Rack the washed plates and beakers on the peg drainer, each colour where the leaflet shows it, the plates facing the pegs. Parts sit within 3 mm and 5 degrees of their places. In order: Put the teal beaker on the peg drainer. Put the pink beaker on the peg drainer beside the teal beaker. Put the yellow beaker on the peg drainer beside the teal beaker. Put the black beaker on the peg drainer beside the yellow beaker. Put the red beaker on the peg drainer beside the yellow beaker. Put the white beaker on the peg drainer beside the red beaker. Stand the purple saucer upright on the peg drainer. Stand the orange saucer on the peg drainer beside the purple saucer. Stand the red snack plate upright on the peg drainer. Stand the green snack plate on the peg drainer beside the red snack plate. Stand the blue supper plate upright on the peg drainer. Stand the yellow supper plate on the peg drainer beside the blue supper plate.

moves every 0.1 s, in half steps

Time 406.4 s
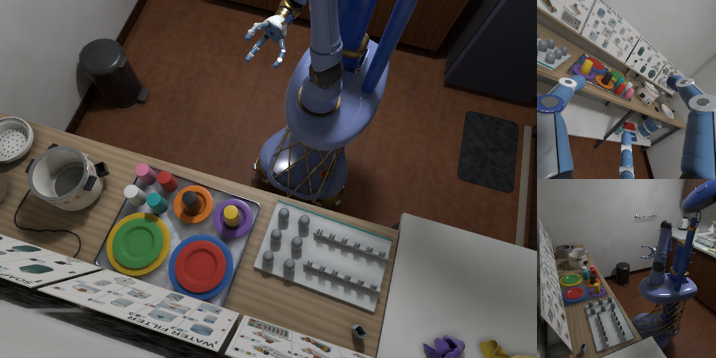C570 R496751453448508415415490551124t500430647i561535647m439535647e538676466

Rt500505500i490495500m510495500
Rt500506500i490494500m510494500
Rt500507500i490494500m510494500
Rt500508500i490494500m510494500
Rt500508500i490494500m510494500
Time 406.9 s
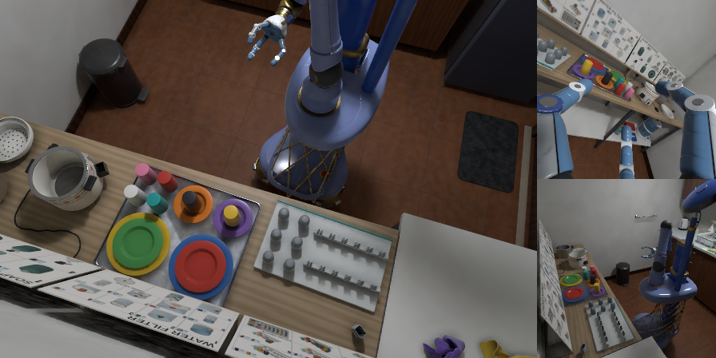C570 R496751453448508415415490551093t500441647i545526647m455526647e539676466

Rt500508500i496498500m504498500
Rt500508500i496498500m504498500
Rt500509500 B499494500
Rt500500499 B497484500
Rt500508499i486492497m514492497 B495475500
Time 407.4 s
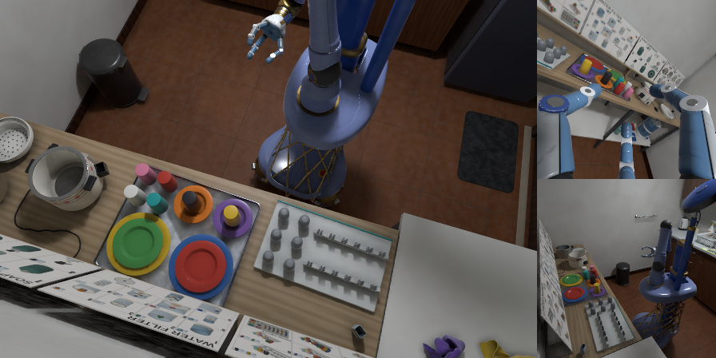C570 R494751454448508415415490552075t500452647i539522647m461522647e536676467

Rt500502500i499499500m501499500 B493468500
Rt500508500i493496499m507496499 B492464500
Rt500501501i506503501m494503501 B493464500
B494469500
Rt500499500 B495476500
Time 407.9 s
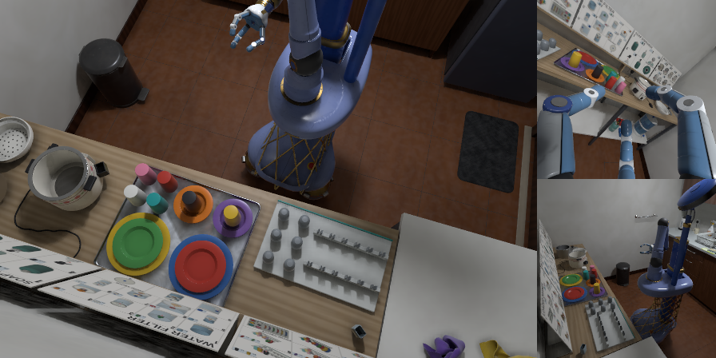C570 R479751465448508415415490551067t500457647i535520646m465520646e522676478

B497486500
Ri501501500m499501500
hold
hold
hold
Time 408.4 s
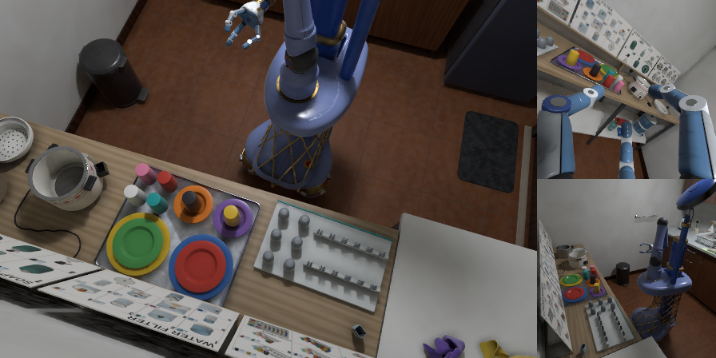C570 R477751467448508415415490551070t500457646i537522647m463522647e519676480

hold
hold
hold
R494506497506496499500
R485516494514488496500
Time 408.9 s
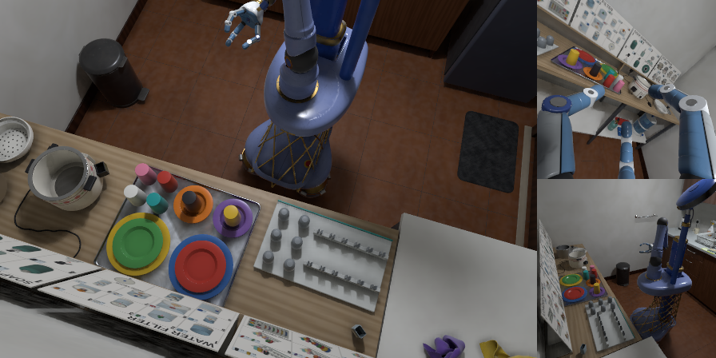C570 R476751467448508415415490551071t500457646i538522647m462522647e518676480

R475524491524482495500
R462532489536476496500
R446536487546470496500
R425536483555468501500
R405528478562466510500
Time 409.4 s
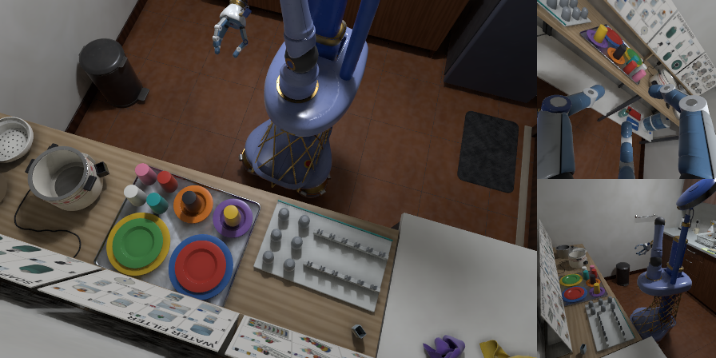C570 R467760464468536412406480526071t500457646i538522647m462522647e515675474

R389514465567462520500
R385502448566456528500
R393494431563446535500
R405490419557438539500e484498452
R413486404554430544500e482500450
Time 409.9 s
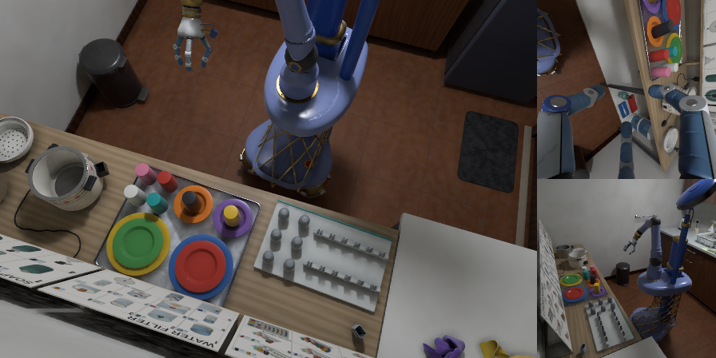C570 R439763452488576437415459467071t500457646i538522647m462522647e510674463

R420480389552424546500e484500452
R429474380551418550500e486502451
R440470370547412551500e490504449
R448462359545412551500e492504449
R457454348539414554500e498504448
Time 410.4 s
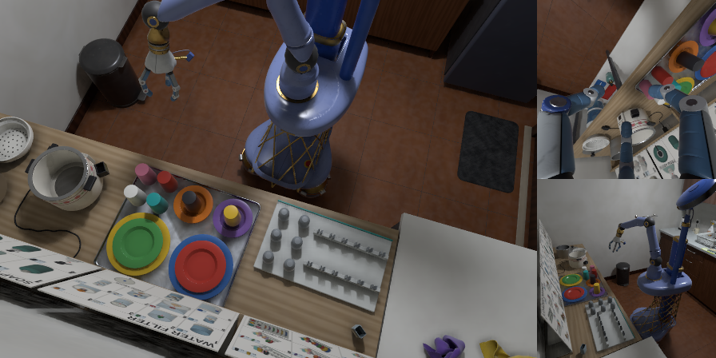C570 R419757421486594468484466407071t500457646i538522647m462522647e505675449

R468446341535418554500e504504447
R482440339531422553500e508504449
R496436339525428551500e512502452
R509436348520436548500e515502458
R519440361515444542500e516504464
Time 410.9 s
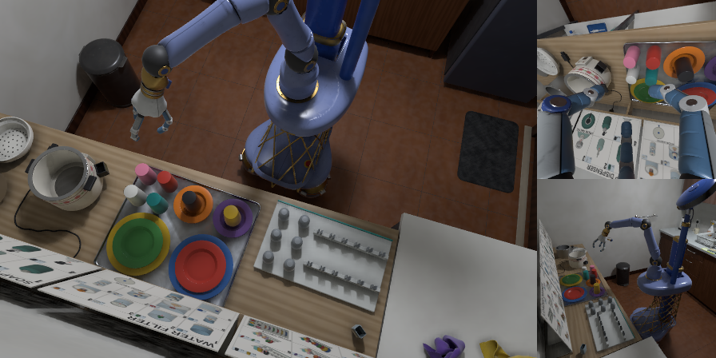C570 R413742379462589476559503419071t500457646i538522647m462522647e506676436

R525446378511452537500e516504470
R528452400508462531500
R525462424505472524500
R518474449502482516500
R511488474501490508500
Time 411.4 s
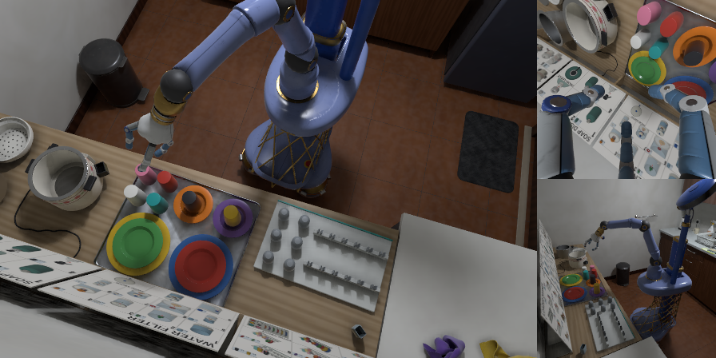C570 R420728350448578467579530447071t500457646i538522647m462522647e509677430

R503496492
hold
hold
hold
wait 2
R500504500
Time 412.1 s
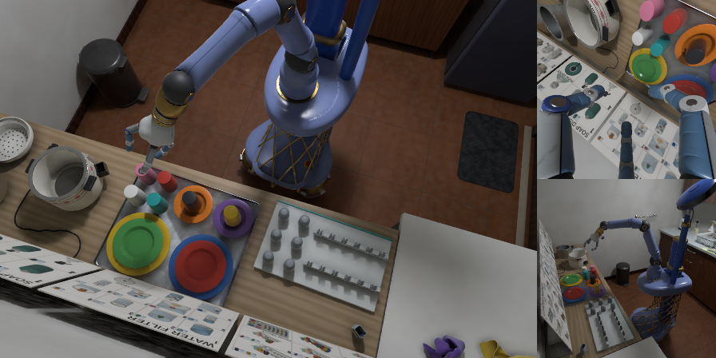C570 R420728349447578466580531448071t500457646i538522647m462522647e510677430

R500512500e502510500
R500522500e502524500
R502532500e502536500
R500540500e502540500
R500548502e500542500
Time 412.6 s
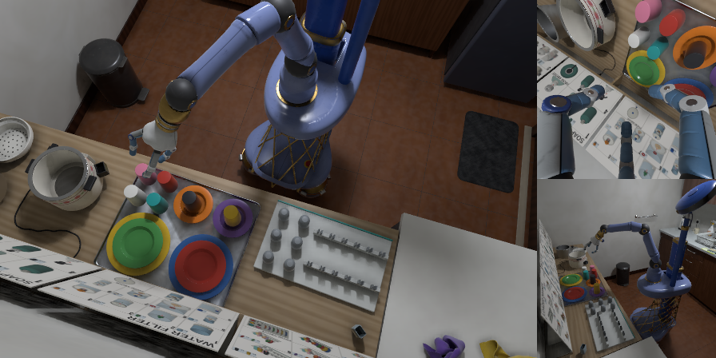C570 R420736349447578466580531448071t500457646i538522647m462522647e510684430

R500554502e500542500
R500548500e500542500
R500540500e500542500
R500540500e500542500
R500542500e500542500
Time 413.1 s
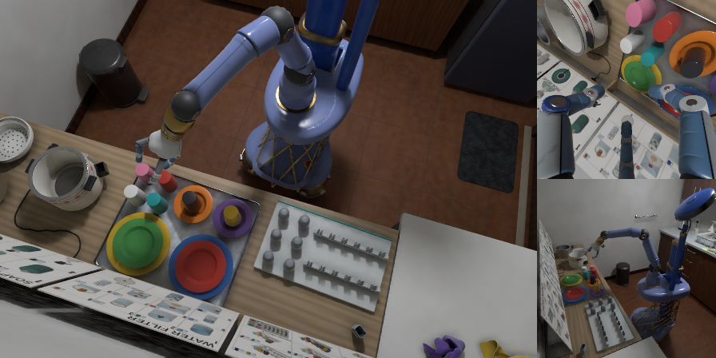C570 R420749349447578466580531448071t500457646i538522647m462522647e510695430

R500540500e500542500
R500540500e500542500
R500538500e500542500
R500542500e500542500
R500544500e500542500
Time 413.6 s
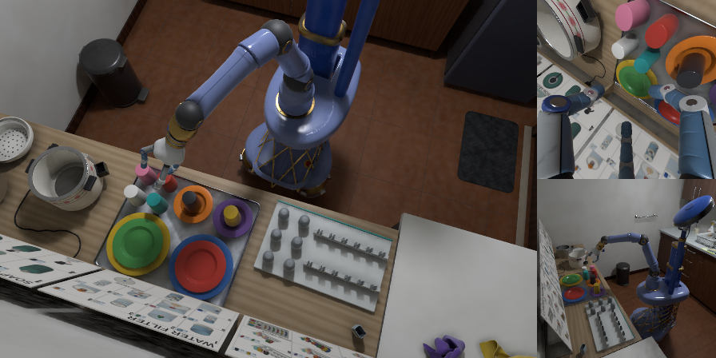C570 R420760349447578466580531448071t500457646i538522647m462522647e510706430

R500540500e500542500
R500540500e500542500
R500540500e500542500
R500540500e500542500
R500542500e500542500
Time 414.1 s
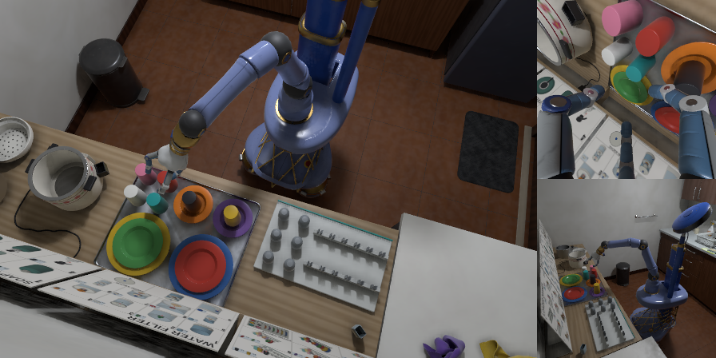C570 R420771349447578466580531448071t500457646i538522647m462522647e510718430

R500542500e500542500
R500542500e500542500
R500540500e500542500
R500540500e500542500
R500534500e500542500
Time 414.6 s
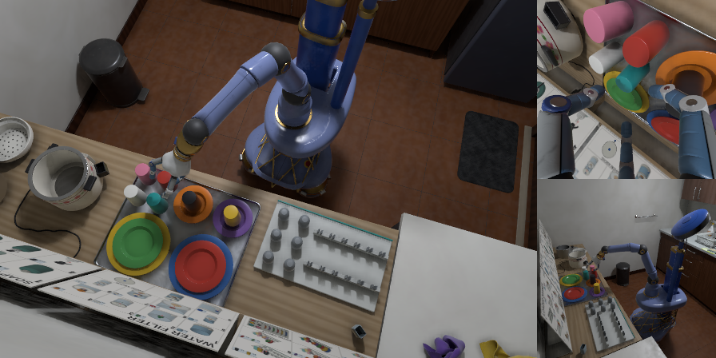C570 R420781349447578466580531448071t500457646i538522647m462522647e510729430

R500526500e500538502
R500516502e500524500
hold
hold
hold
hold
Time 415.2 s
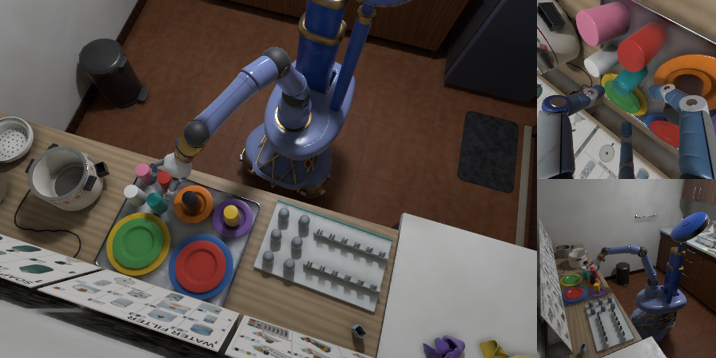C570 R420785349447578466580531448071t500457646i538522647m462522647e510734430

R489506493498500502500
R478512487497500504500
R467524480495500507500
R459532475495500511500
R463544478495500509500
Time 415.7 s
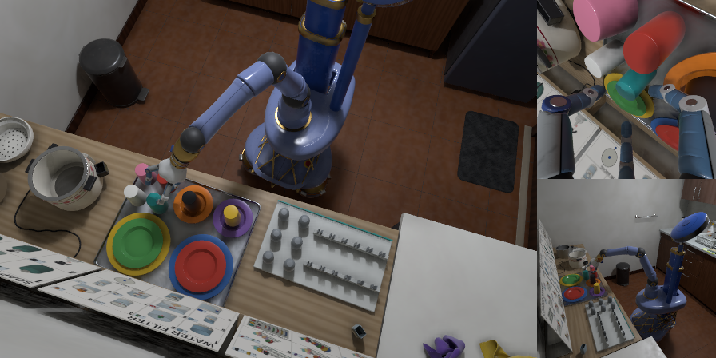C570 R414790345444574464578534447071t500457646i538522647m462522647e506737426

R476552485495500507500
R487552494
R496548497t500503500i498499500m502499500
R500534500t500505500i496497500m504497500
R502520502
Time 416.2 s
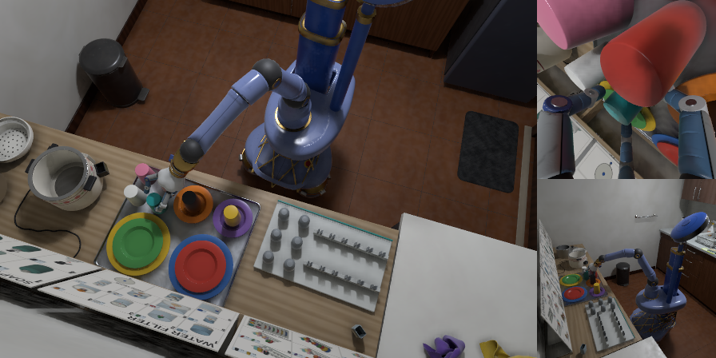C570 R410802343442572462577535447067t500459647i536521647m464521647e504739423

R502510500t500505500i496497500m504497500
Rt500505500i496498500m504498500
R500500500i495498500m505498500
Rt500508498i489494497m511494497
Rt500517494i478488491m523487491
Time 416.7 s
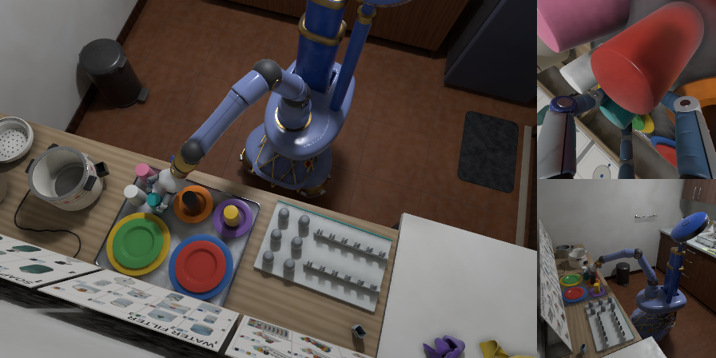C570 R410803343442572462577535447055t500465647i530517646m469518647e504739423

Rt500522491i474485487m528483486
Rt500519494i481489492m524485490
Rt500514495i493495498m518486492
Rt500512496i499499501m514487494
Rt500510497i502501502m511488495
Rt500508498i504502503m509488497
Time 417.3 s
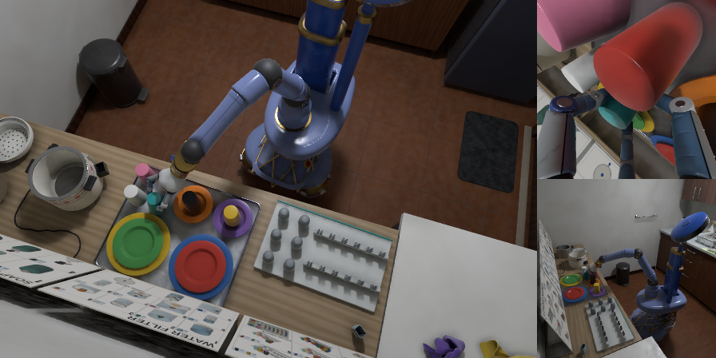C570 R411802343442572462577535447046t500466646i522512643m471518646e504739423

R498498498i503502502m508488497
R500486500t500507498m507489497
R504464500502494500500i498499498m507491497
R510442497502488500500t500506499i498499499m506491498
R521426489502482500500
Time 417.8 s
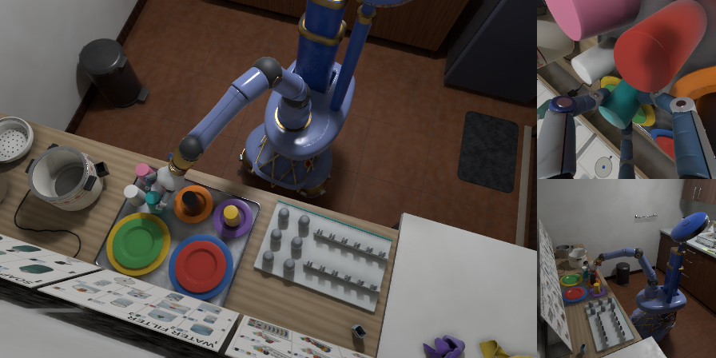C570 R411798343443572461579535449048t500465646i523513644m470518646e504738425

R536420481502478498500t500507498m507490497
R555424473504474498500m507491497
R570434465504472498500t500506498m506492497
R583448457504470498500i503502501m505492498
R591462454502470498500i501501500
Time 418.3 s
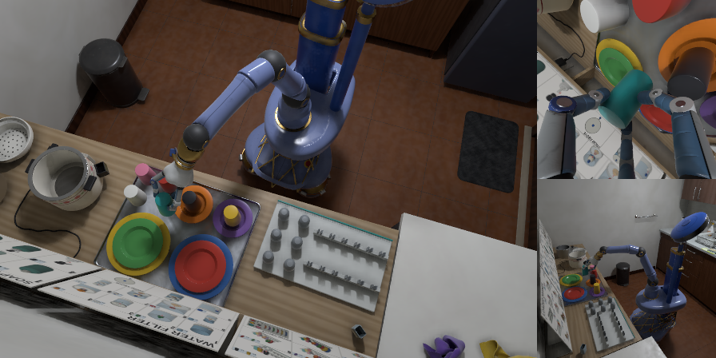C570 R427777335455574451589535471048t500465646i523513644m470518646e507736429

R595476454502472498500t500508498i499500500m506491498
R595484454504472498500t500510498i496498499m508490497
R597492452504472498500t500510497m509489496
R597498452504470498500t500508498
R597502454504470498500t500506498i502501500m506490497
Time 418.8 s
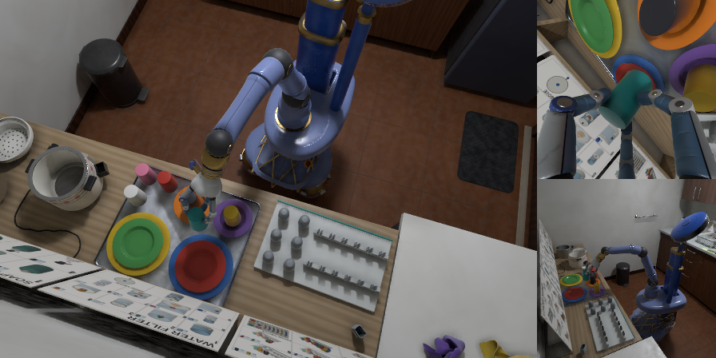C570 R454774322470577443594535497047t500466646i521513644m470518646e512734428

R597506454503472496500t500505499i504502501m505492498
R597510452503472496500t500504499i505503501m504493498
R595512452504472498500t500506499i501500501m505493498
R595516452504472498500t500508498i497498499m507492497
R595518452504472498500t500510497i494496498m509490496
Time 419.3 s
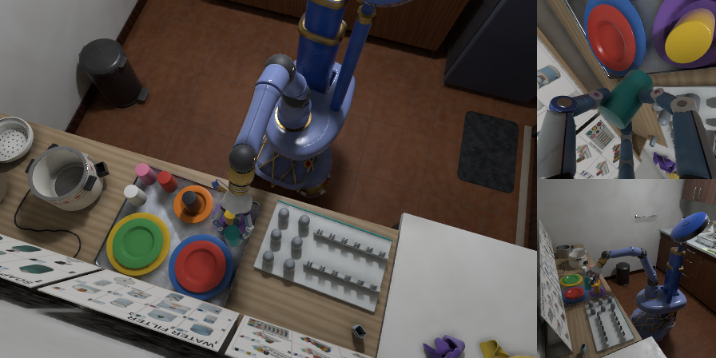C570 R480777309487579441592532522050t500465646i524514645m469518646e514736423

R595522452504470498500
R591524454502472498500t500508498i498499499m508491497
R578526462502476498500t500507499i502502501m506491498
R561522470502480498500t500506499i504503502m505491498
R536514481500488498500t500505499i503502501m505493498
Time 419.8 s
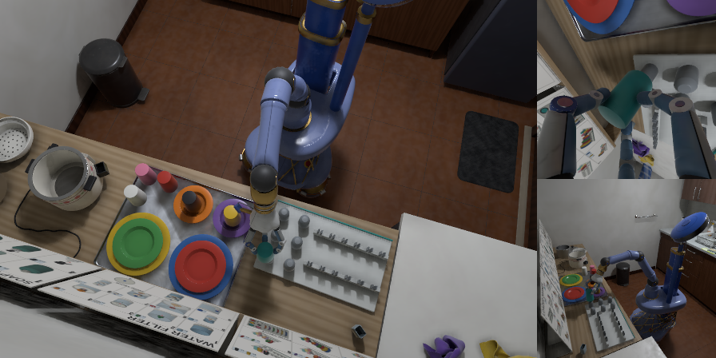C570 R503783298502581442585530544048t500465646i522513644m469518646e514739415

R517508492500494498500t500504499i503501501m504494499
Rt500503499i503501500m503495499
R500500500
Rt500506498i501500500m504494498
Rt500508498i496498499m507492497
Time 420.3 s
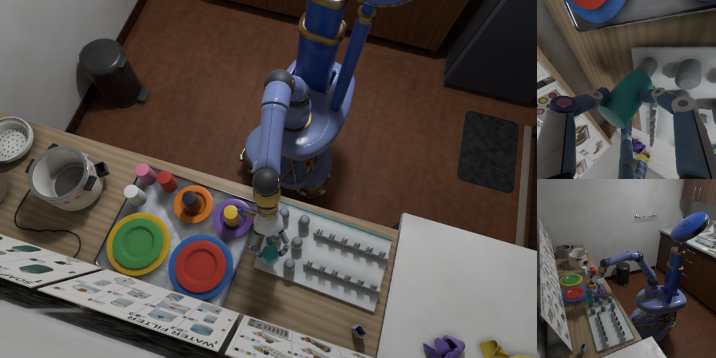C570 R505784297504581442584529546051t500465646i526515645m469518646e513740414

Rt500511497i492496498m511489496
Rt500511497i491495497m512488495
Rt500513497i493496498m513488496
Rt500510498i499499500m510489497
R500500500t500506499i505503502m506491498
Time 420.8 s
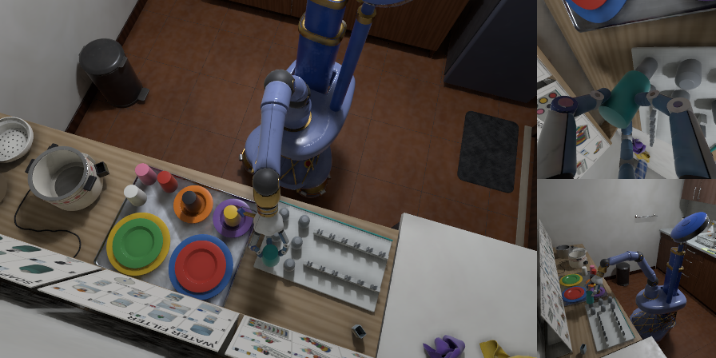C570 R505784297504581442584529546045t500466646i519511643m470518647e513740414

R498506502498500500500t500504499i507504503m504493499
R497514504496500502500t500504499i506503502m504495499
R495528507496500502500t500503499i504502501m503496499
R495542507496502500500i503502500
R497550504496502500500t500502499m502497499
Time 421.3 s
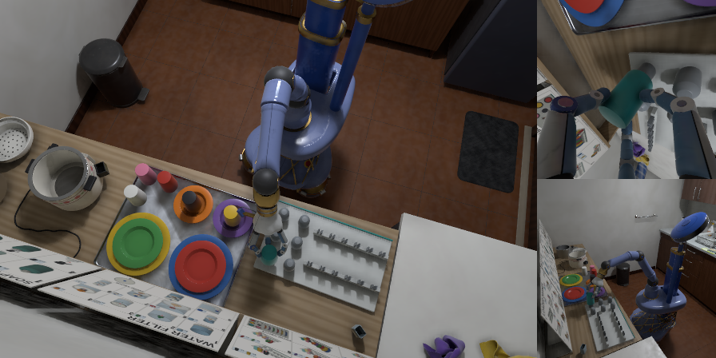C570 R504790298503580440584531545051t500465647i526515646m469519647e513739417

R498552502i502501500
R500544502t500505499i499499500m504495499
R500532500t500508499i495497499m508492498
R500516500t500511497i490495497m512490496
R500506500t500510497i493496497m511490496
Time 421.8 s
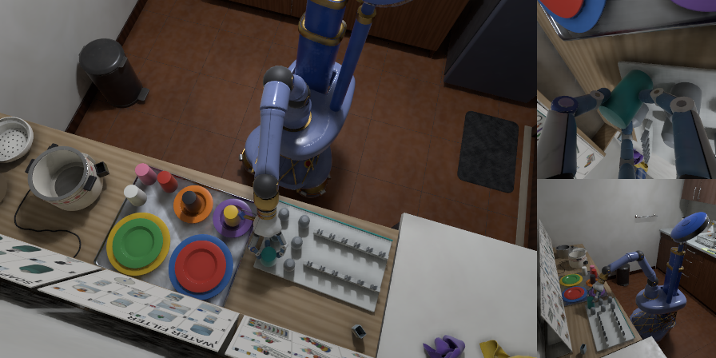C570 R504800298502579439584532544048t500466647i523514645m470519647e513739416

R500502502t500507498i498499499m508491497
Rt500505499i503501501m505493498
Rt500504499i505503502m504494498
Rt500503500m503495499
Rt500502499i502501500m502497499
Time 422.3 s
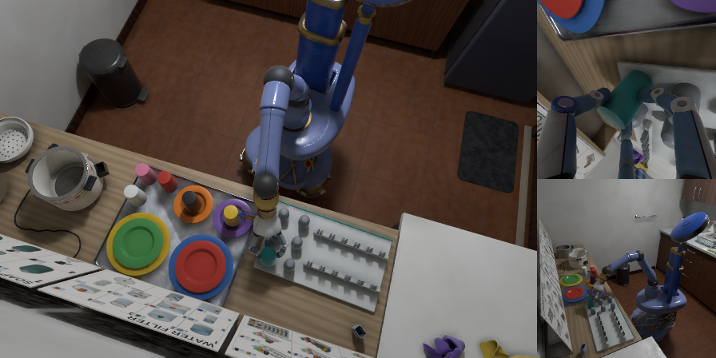C570 R504800298502579439584532544052t500465647i526515646m469518647e513739417

Rt500501500i498499499m501499500
Rt500500499m500501500
Rt500499500i499499499m499501500
Rt500498500i501500500m499501500
Rt500498500i502501500m498501500
Rt500497500i503502500m497501500
Ri505503501m498501500
Ri506504501m500499500
Ri506503502
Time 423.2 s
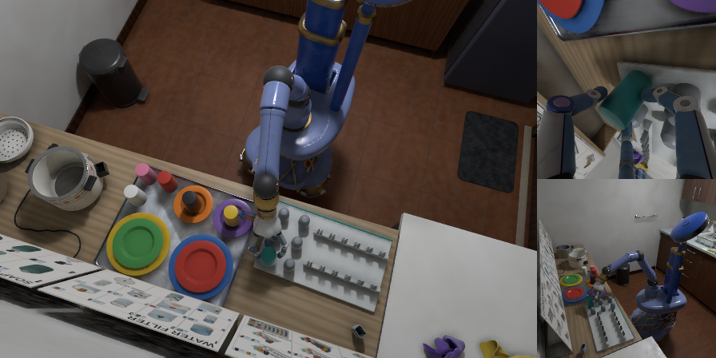C570 R504800298502579439584532544059t500461647i529517645m466521647e513739417

Rt500498500i506504501m499500500
R500494500t500496500i506503501m497501500
R500484500t500497500
R500466500m498501500
R500446502i501501500
